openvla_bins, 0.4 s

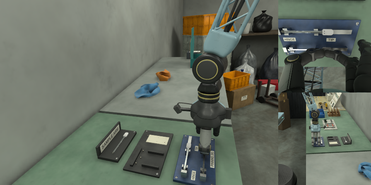R 220 184 608, 8 93 36, 38 -36 85, 0, tips 0 -11 157, 30 102 173, 0 8 160, -30 102 173. Camera 440, -8 -93 -36

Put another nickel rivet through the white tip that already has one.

128 128 128 128 128 128 8 128 123 129 128 138 120 128 134 129 128 139 120
